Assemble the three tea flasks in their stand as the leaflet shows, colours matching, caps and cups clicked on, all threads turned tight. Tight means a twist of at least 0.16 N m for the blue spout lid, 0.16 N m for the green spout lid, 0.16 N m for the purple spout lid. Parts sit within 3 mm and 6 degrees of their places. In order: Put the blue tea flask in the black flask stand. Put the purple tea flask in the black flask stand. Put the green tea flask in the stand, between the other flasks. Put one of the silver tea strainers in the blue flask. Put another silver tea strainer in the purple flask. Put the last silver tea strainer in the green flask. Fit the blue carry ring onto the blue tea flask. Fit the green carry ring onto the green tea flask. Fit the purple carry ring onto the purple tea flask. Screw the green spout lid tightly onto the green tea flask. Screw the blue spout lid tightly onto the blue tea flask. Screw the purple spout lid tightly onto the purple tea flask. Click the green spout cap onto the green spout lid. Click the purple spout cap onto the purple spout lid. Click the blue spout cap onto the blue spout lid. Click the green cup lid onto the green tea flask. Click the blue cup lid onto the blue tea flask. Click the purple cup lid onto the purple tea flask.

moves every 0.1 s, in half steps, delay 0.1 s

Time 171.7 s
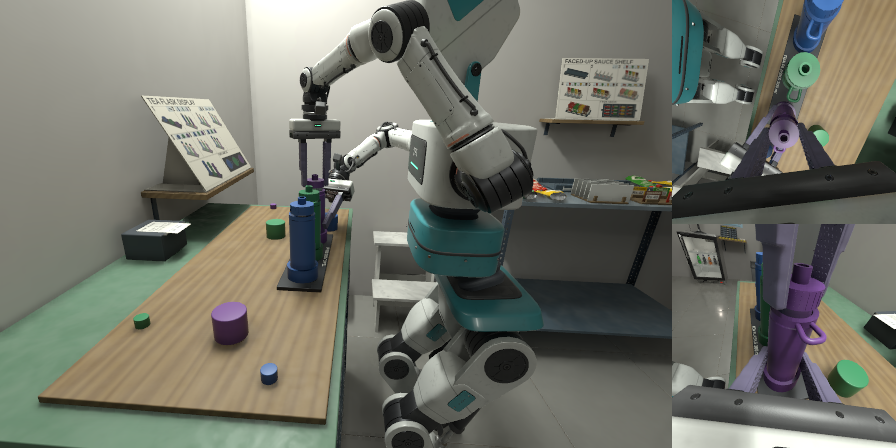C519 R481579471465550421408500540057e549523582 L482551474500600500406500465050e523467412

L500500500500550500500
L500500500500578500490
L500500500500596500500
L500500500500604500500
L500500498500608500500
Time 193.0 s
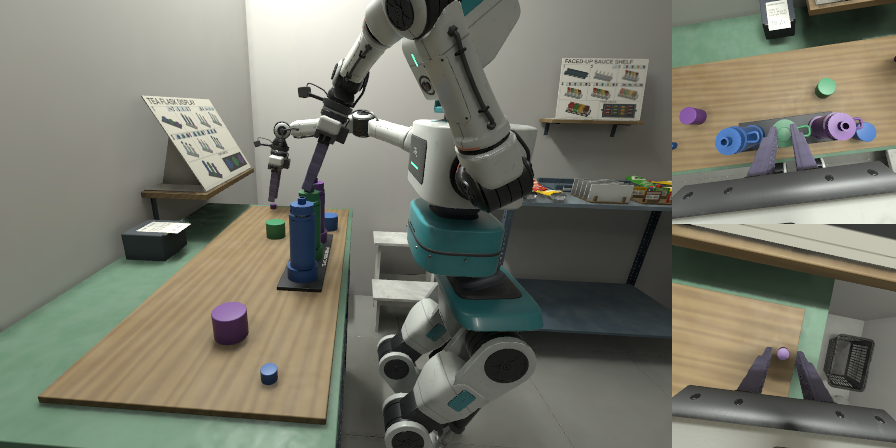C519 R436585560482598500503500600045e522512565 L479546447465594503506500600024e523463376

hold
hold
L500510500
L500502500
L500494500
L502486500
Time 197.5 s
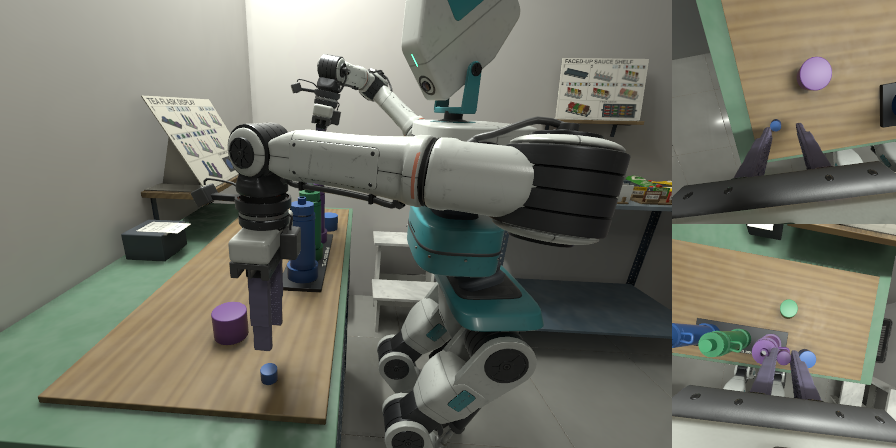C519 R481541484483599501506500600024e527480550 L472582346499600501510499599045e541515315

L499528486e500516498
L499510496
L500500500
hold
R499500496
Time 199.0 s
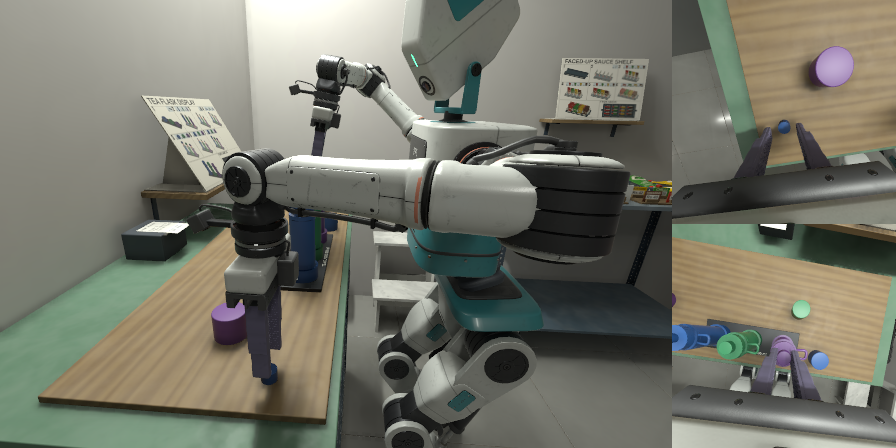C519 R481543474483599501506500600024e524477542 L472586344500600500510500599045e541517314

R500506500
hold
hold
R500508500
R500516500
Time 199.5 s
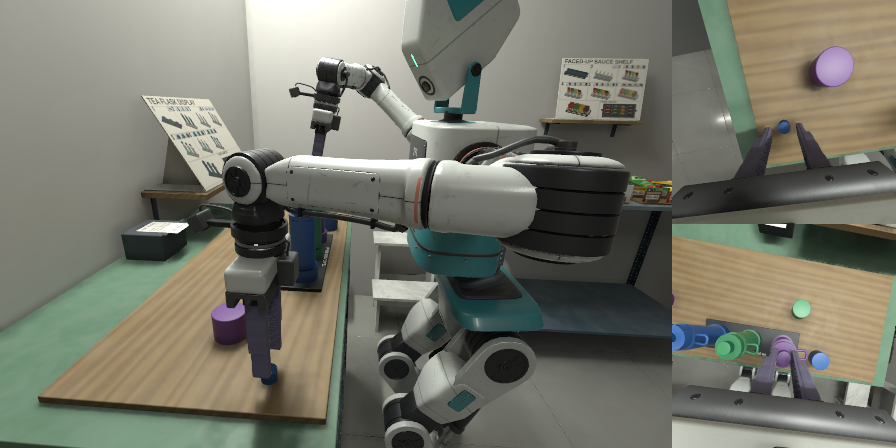C519 R481544474483599501506500600024e523478542 L472586344500600500510500599045e541517314

R500518500
R500518500
R500514500
R500518500
hold
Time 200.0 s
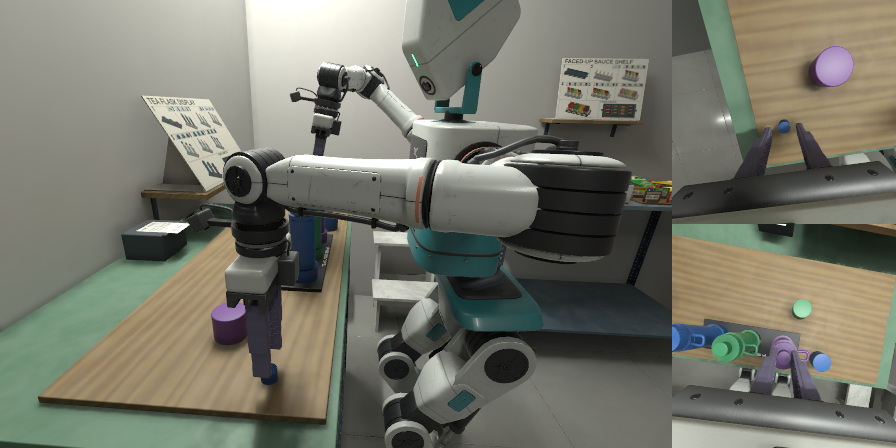C519 R481547474482598501506500600024e523479542 L472586344500600500510500599045e541517314

hold
R500510502
R500502502
R500494500
R500486500500500500500
R500486500
hold
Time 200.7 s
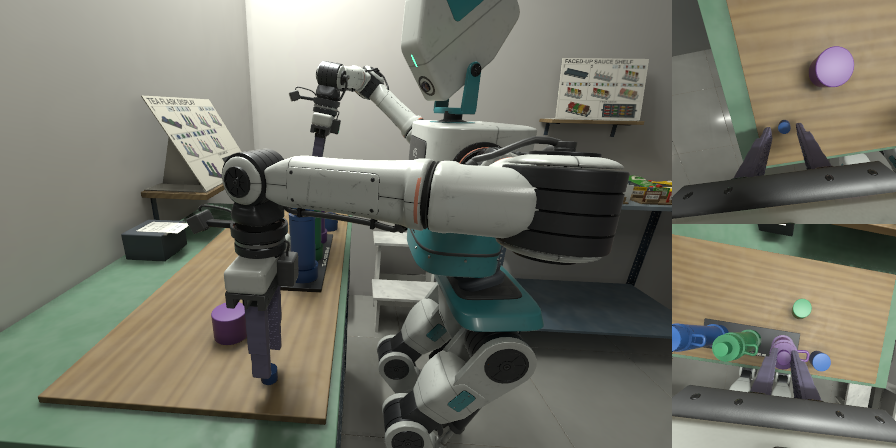C519 R481546474483599501506500600024e523479542 L472586344500600500510500599045e541517314

hold
hold
R500504500 L500522500
R500508500 L500540500
R500508500 L500538500
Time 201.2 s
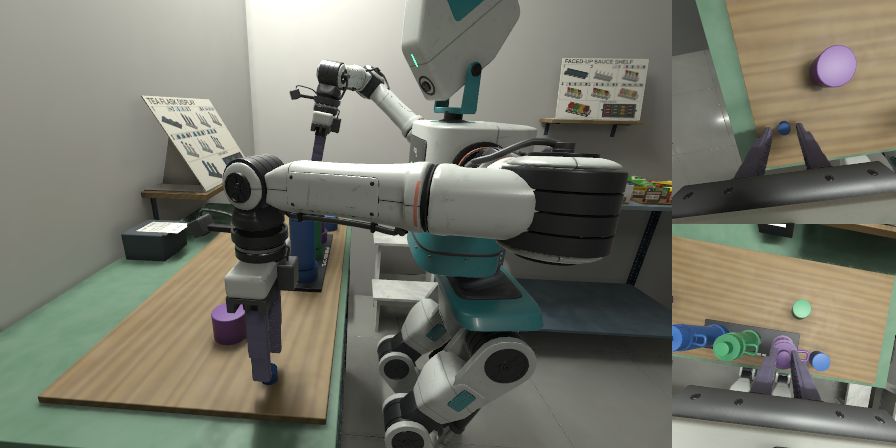C519 R481546474482598501506500600024e523479542 L472590344500600500510500599045e541518314

R502506500 L502524500
L500510500
R500498500
L500500500
R500500498500500500515 L500500500500500500469
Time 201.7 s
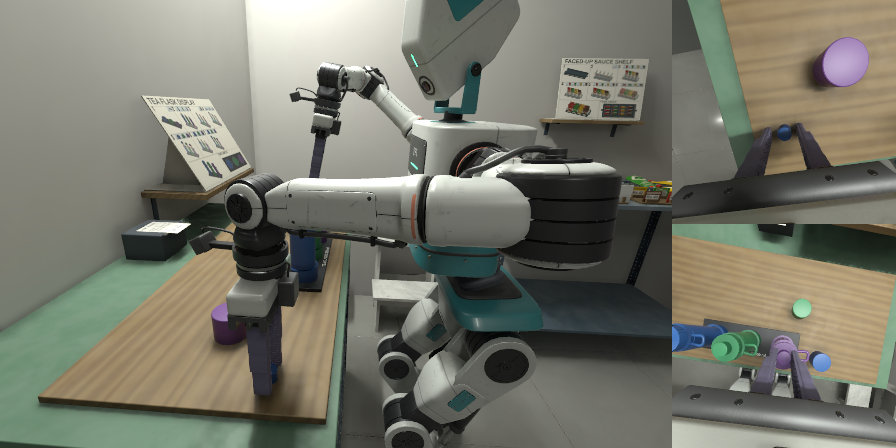C519 R481547474482598501506500600024e523479542 L472593344500600500510500599045e541519314

hold
hold
hold
hold
hold
hold
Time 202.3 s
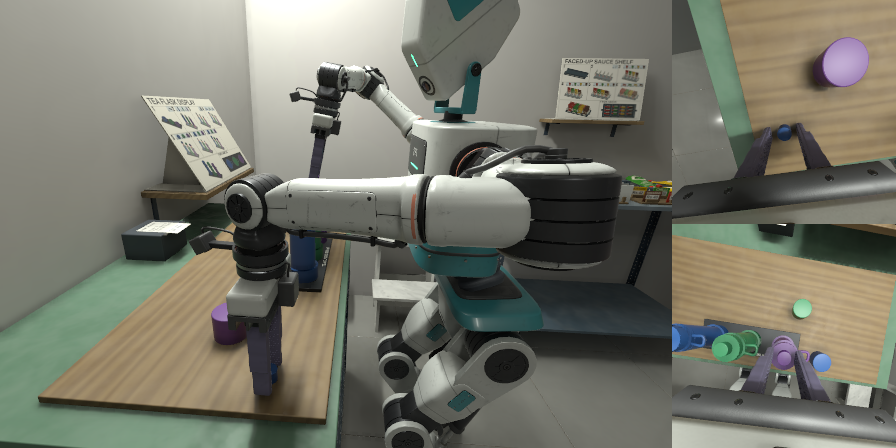C519 R481547473482598501506500600039e523479542 L472593344500600500510500599045e541518314

hold
hold
hold
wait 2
R498478502 L503482522
R491458504500500498500 L504460544500498500500
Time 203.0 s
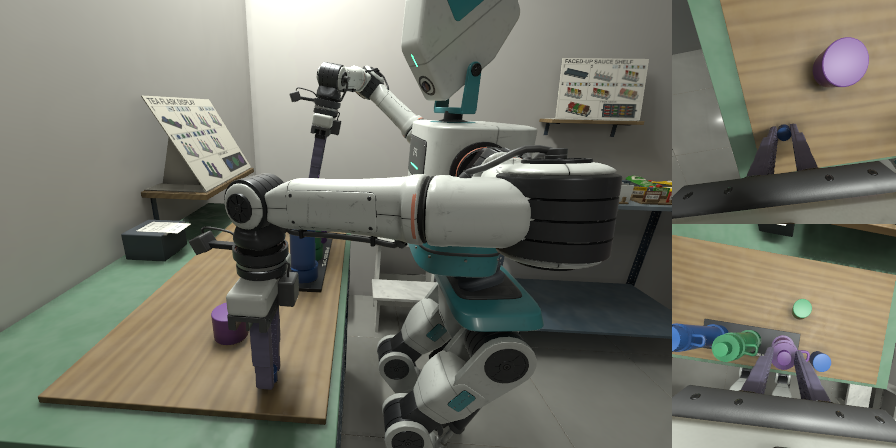C519 R481546474482598501506500600039e523478542 L472593344500600500510500599024e541518314

R472466514501500494500 L507438568
R450492523500498492540 L507424587
R427528532499498488500 L509418596
R414560537499498486500 L509416598502498498500
R416584537499498488500e454550488 L509418598
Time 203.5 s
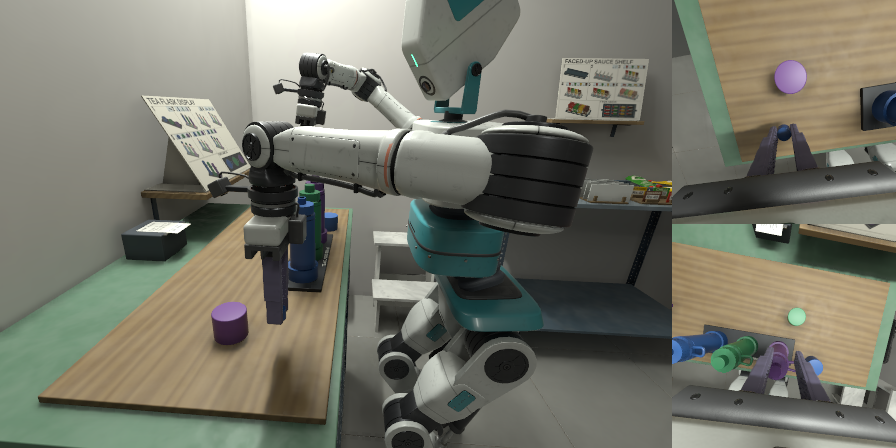C519 R471543478489599500505500600039e519482541 L474576364499600499509501600024e534511318

R425600533500498490500e458552487 L510418600502498500500
R442608525500498492500 L510416600
R459610517499498496500 L508418601
R475590509500498500500 L507424599500498500500
R489562505 L509430596e470442568
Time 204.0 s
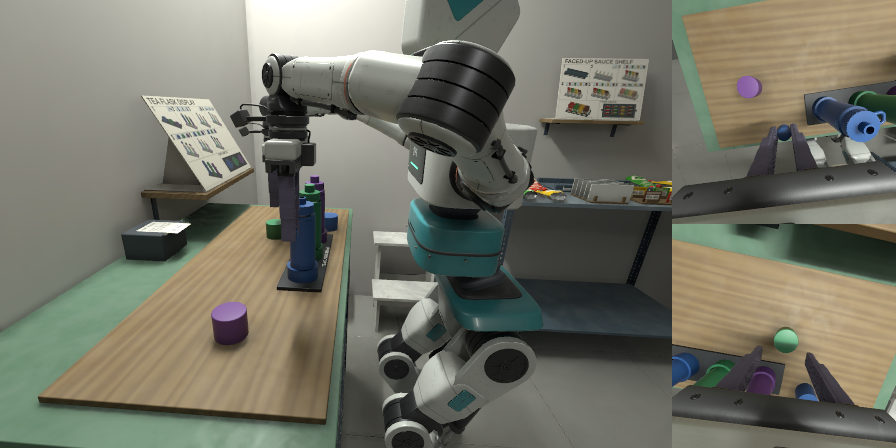C519 R452572486500600500503500600079e507499537 L476551394500600500508500600024e519492336

R496532501 L509450578e480454558
R500510500500500500500 L506472554502500500500
L502490528
L500498508
hold
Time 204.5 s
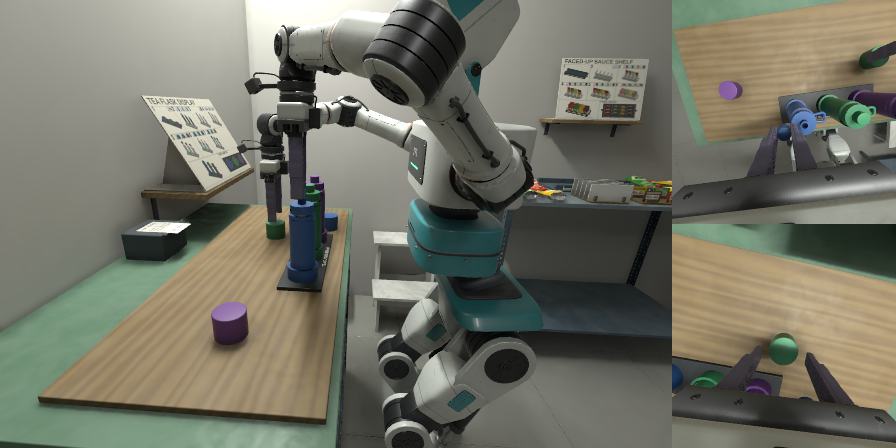C519 R451578486500600500503500600079e506501537 L478541409500600500507500600024e515485345

hold
L502502518
L502502536
L503504540
L504504536
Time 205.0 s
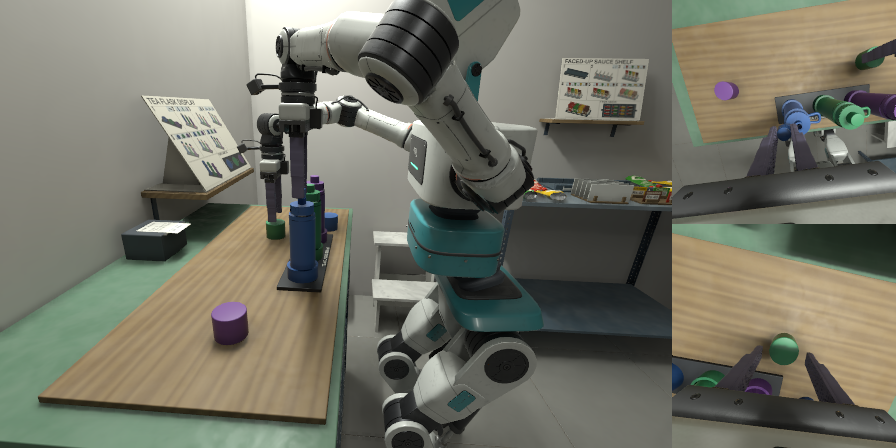C519 R451578486500600500503500600079e506501537 L478542413500600500507500600024e514484348

L503504524
L501504514
L499504506
L500504502
L500508500
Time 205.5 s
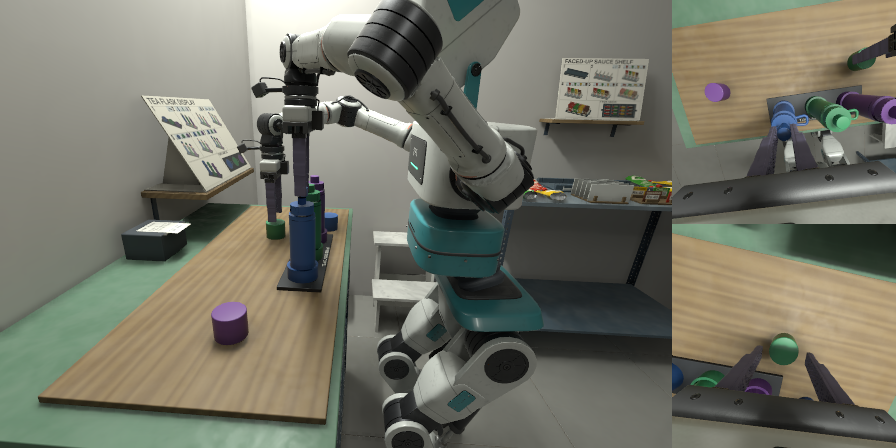C519 R451578486500600500503500600079e506501537 L478543419500600500507500600024e511483352

L500510500
L500508500
hold
hold
hold
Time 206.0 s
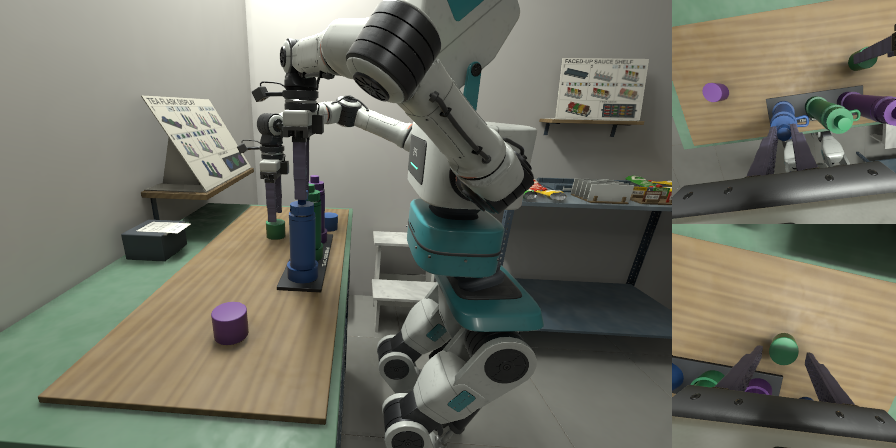C519 R451578486500600500503500600079e506501537 L478545419500600500507500600024e511484352

L500506500
L500514500
L500518500
L500518500
L500516500
L500518498
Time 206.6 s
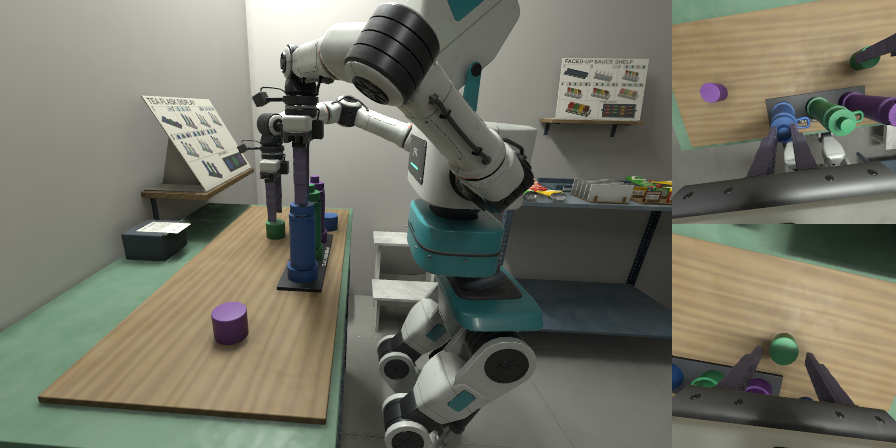C519 R451578486500600500503500600079e506501537 L478547419499600500507500600024e511485352

hold
hold
L500510500
L500502500
L500494500
L502486500
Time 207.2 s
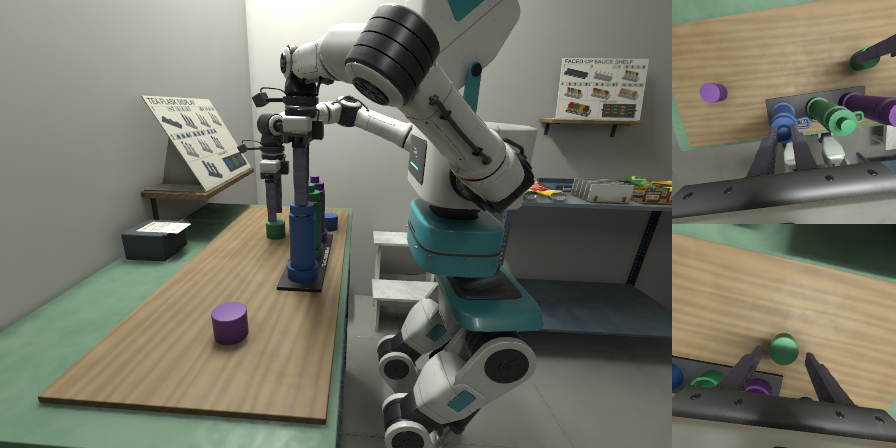C519 R451578486500600500503500600079e506502537 L478547419500600500507500600024e511485352

L500486500
hold
L500498500
hold
R500504500
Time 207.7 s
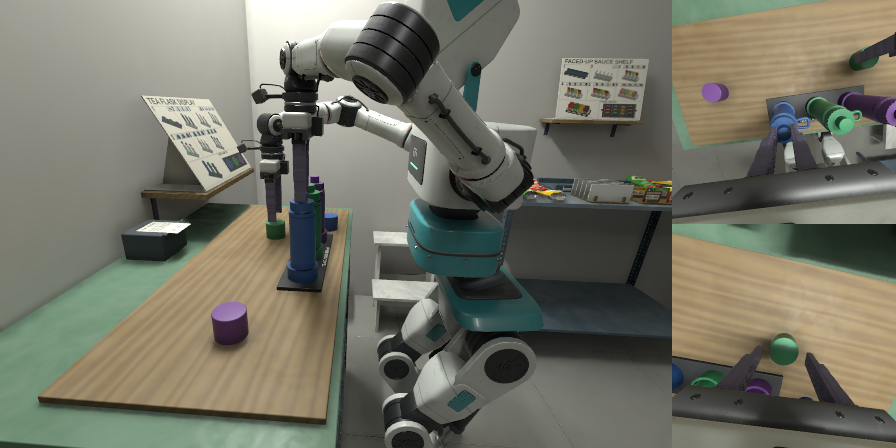C519 R451578486500600500503500600079e506501537 L478545419500600500507500600024e511485352

R500520500 L500504500e504494499
R500540500 L500508500
R500546500 L500508500
R500544500 L500506500
R500534500
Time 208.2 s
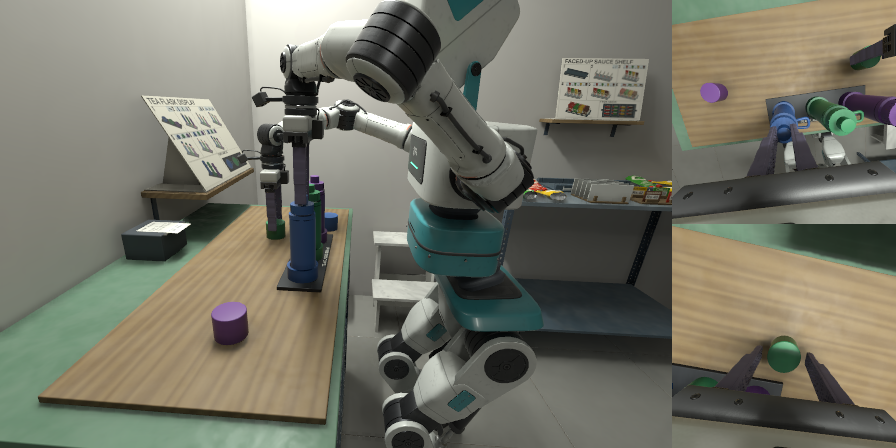C519 R451588486500600500503500600079e504506537 L478547419500600500507500600024e511484352

R500522500
R500510500
hold
R500500500
R500500500500500500469 L500500500500500500516
hold
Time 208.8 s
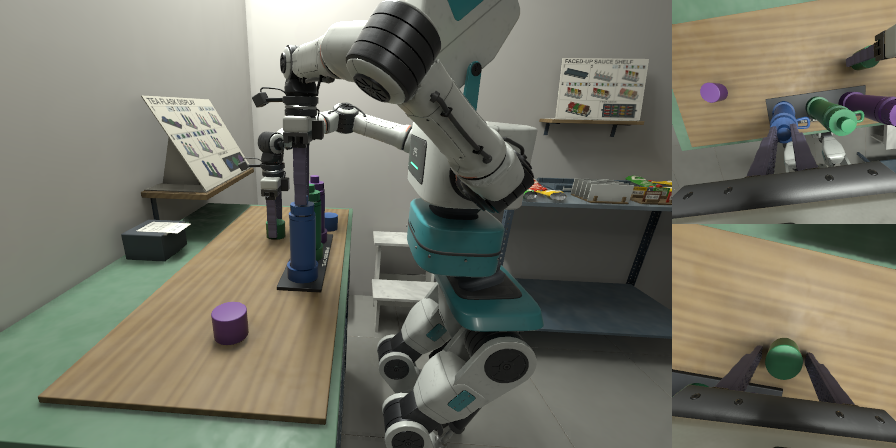C519 R451591486500600500503500600079e504507537 L478547419500600500507500600024e511484352

hold
hold
hold
hold
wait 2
R503472497 L497478497
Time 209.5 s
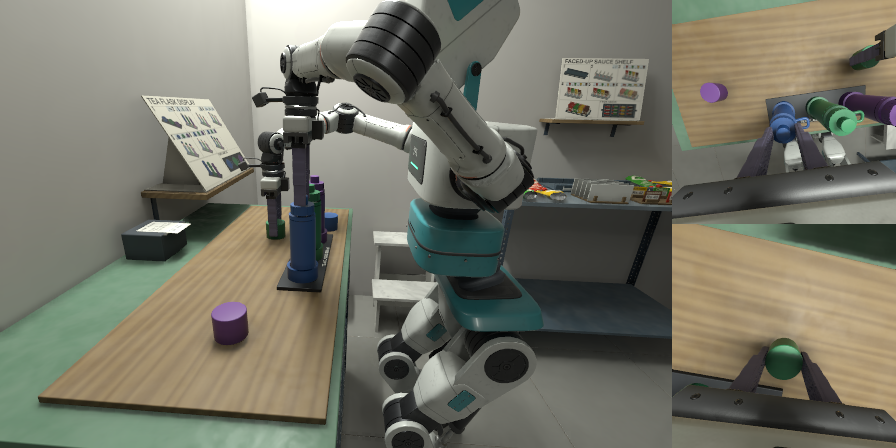C519 R451591486500600500503500600058e504507537 L478547419500600500507500600040e511484352

R508440490 L494454491
R513412475500502500500 L489444478
R517396455e510446471 L479452460500500500539
R516392433 L463480436
R515398419500502500500 L453510418500502500500
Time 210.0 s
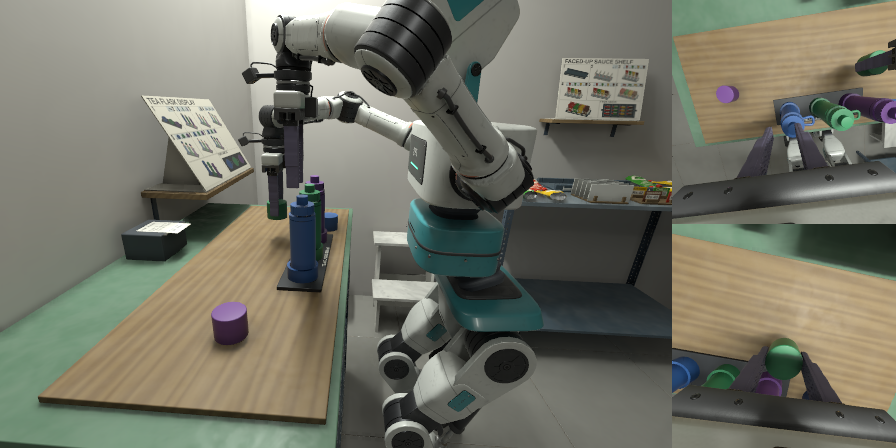C519 R454570479500600500504500600058e506498535 L474536413500600500507500600040e513483350

R521402420 L449540409
R535404427500502500500 L449558409e509538455
R563410449 L452568414500502500500
R588420472 L456576420
R593436486500502498500 L457582425498502500500
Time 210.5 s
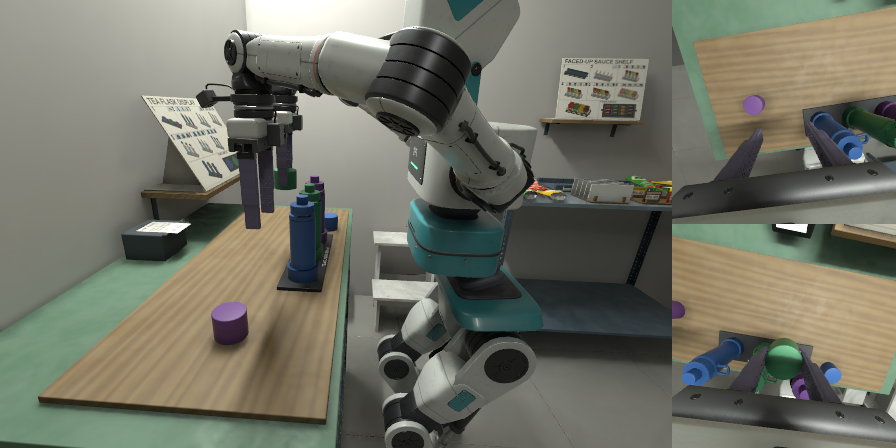C519 R466543461499600500505500600058e509485521 L461550388501600501509499600079e516493339

R586456491 L459586427
R561488491500502498500 L463588436
R536512488 L470586447
R515514493 L478572466e502524489
L488552482
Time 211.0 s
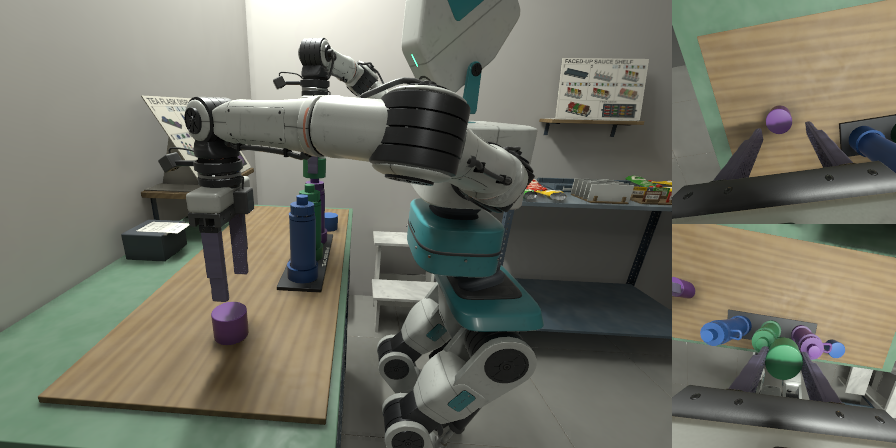C519 R483538457499600500507500600058e516478525 L451575370501600500509500600079e515506332

L497524495
L500506498
hold
R500502500
R499502496
R492504475
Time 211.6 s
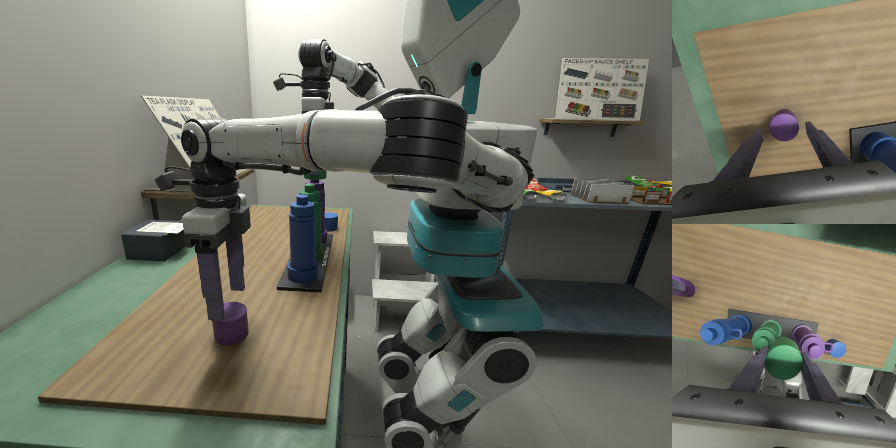C519 R483538458500600500507500600058e515478525 L451578369500600500509500600079e516507331

R488506454e490498453 L500500500500502500500
R488506454e492498453
R490504463
R495512477
R497524486
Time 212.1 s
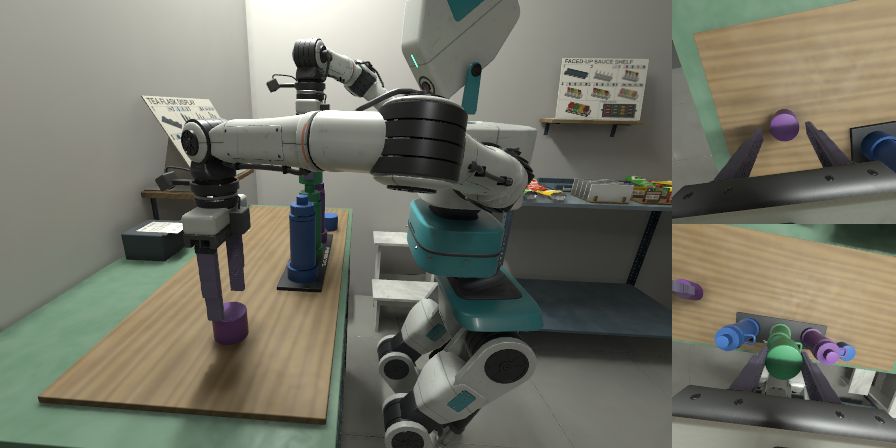C519 R481539448500600500507500600058e513478516 L451578369500600500510500599079e516507331

R499524494
R500516498
R500512500
R500512500
R498508500
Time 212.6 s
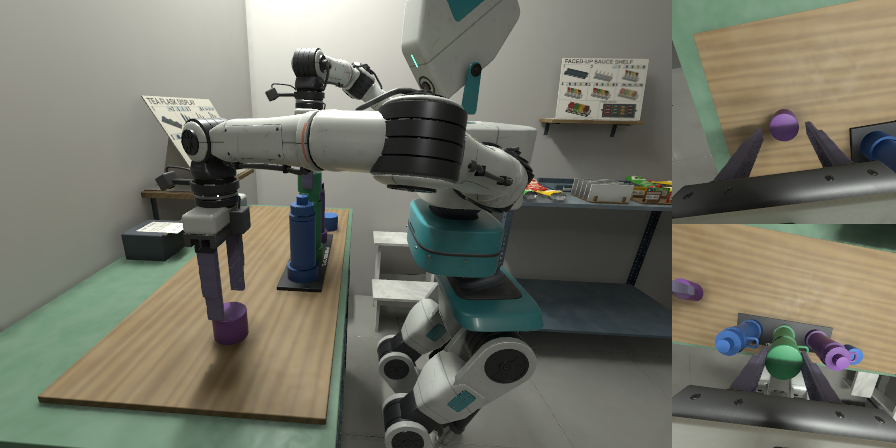C519 R481544446500600500507500600058e512480515 L451578369500600500510500599079e516507331

hold
hold
hold
R500514500
R500528500
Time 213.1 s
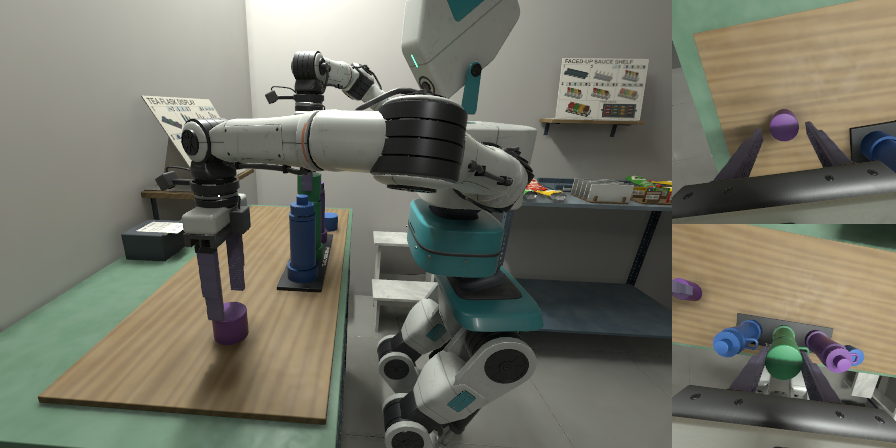C519 R480546446500600500507500600058e511481515 L451578369500600500510500599079e516507331

R500528500
R500520500
R500518500
R500522500
R500522500
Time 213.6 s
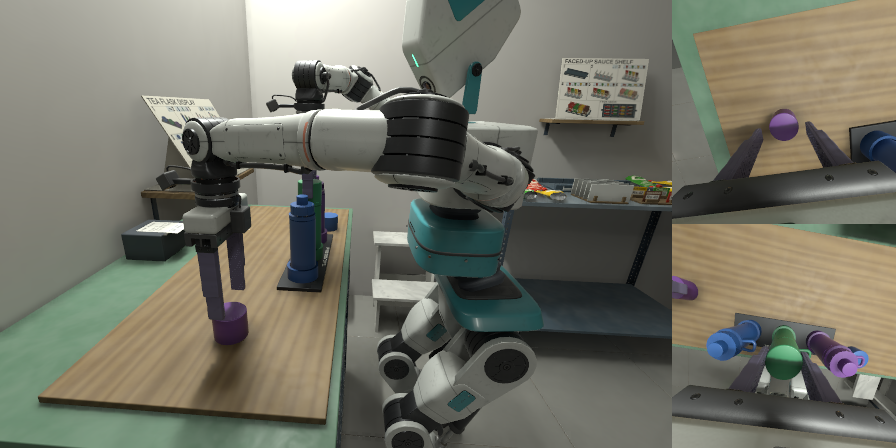C519 R481550446499600500507500600058e510482516 L451578369500600500510500599079e516507331

hold
R498512500
R498502500
R500494500
R500486500
R500486500
hold
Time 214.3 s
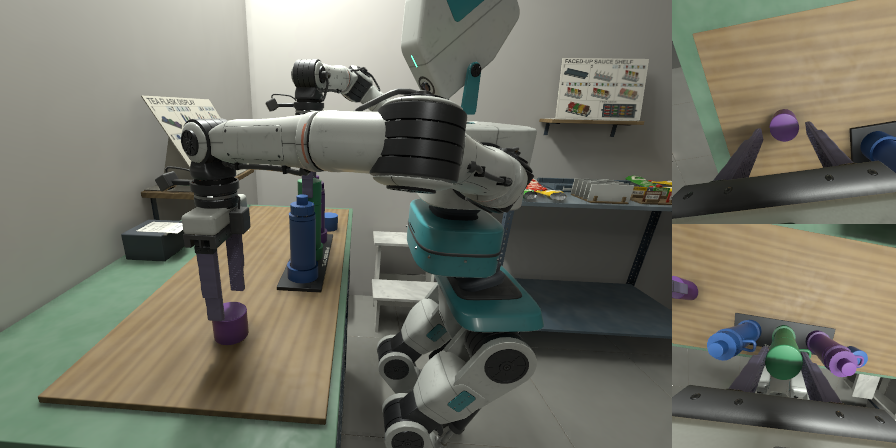C519 R480548446500600500507500600058e511481515 L451578369500600500510500599079e516507331

hold
R500502500
R500508500
R500508500
R500506500500500500516
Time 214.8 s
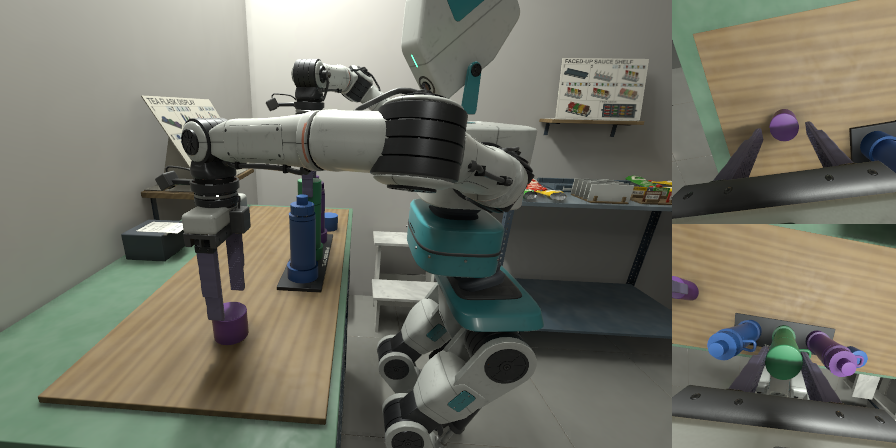C519 R480549446500600500507500600058e511482515 L451578369500600500510500599079e516507331

hold
hold
hold
hold
hold
hold
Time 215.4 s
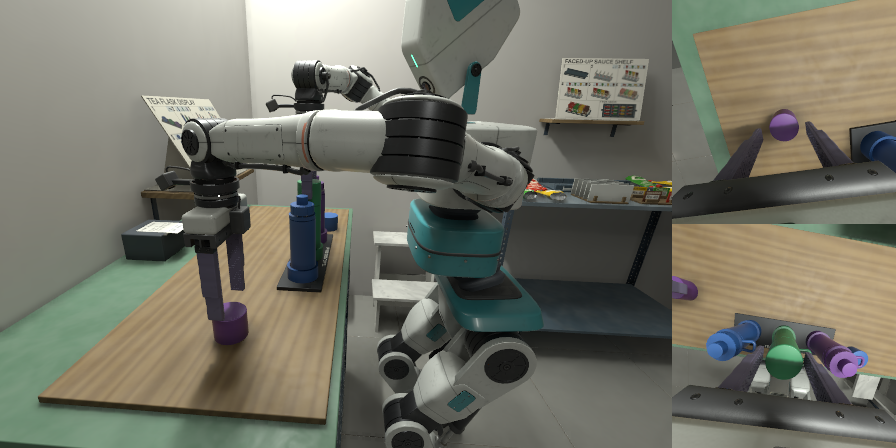C519 R480550446500600500507500600074e510482516 L451578369500600500510500599079e516507331

hold
R500474500
R500446502500500500505
R503434514
R507434531500500502500
R513446567501500506500
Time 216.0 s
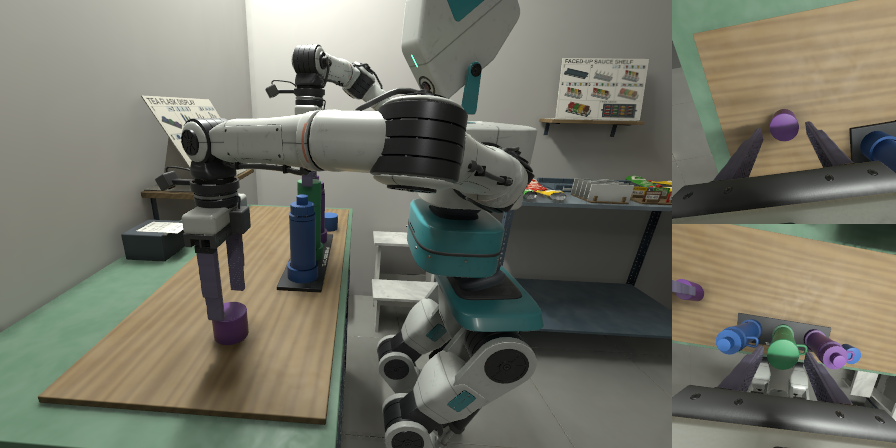C519 R481540447499600500507500600079e513479516 L451578369500600500510500599079e516507331

R520466602502498508500e543480595
R525488623500498510500
R526506629500498510500
R526524629502498510500
R526538625502498508500
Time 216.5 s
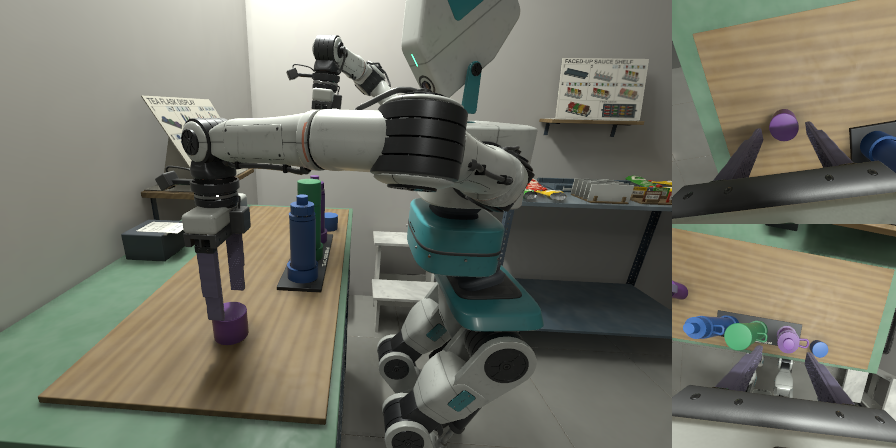C519 R486533475491600499505501600079e525477542 L451578369500600500510500599079e515507331

R524556618502498508500e564552603
R521572604504498507500
R515588570503498505500
R509602539
R503614516
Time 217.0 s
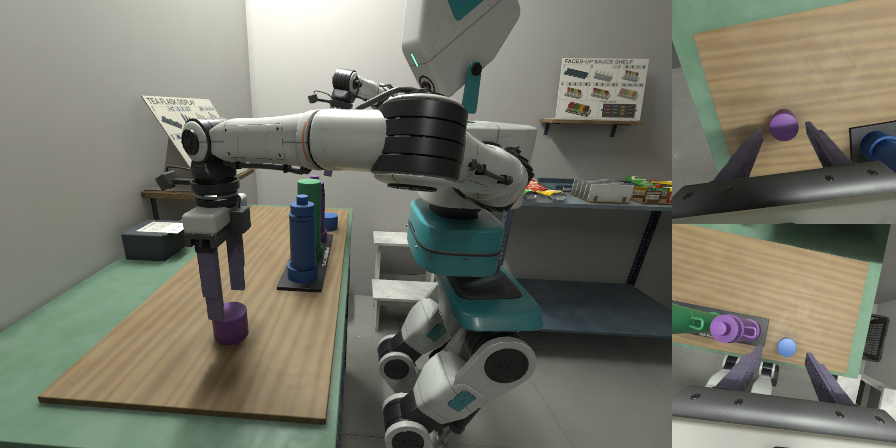C519 R491550504482598500503501600079e540492569 L451578369500600500510500599079e516507331

R501618504e488536509
R500596500
R500564500
R500532500
hold
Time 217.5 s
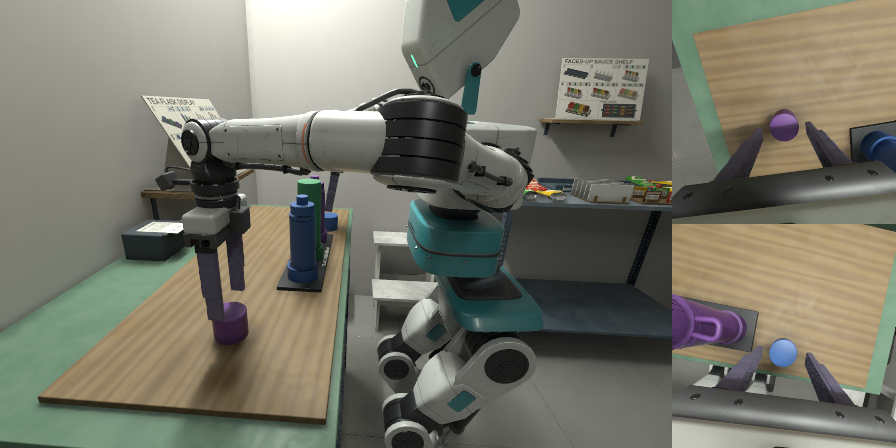C519 R492577506483599501503500600079e537502572 L451578369500600500510500599079e516507331

hold
hold
R500520500
R500540500
R500546500
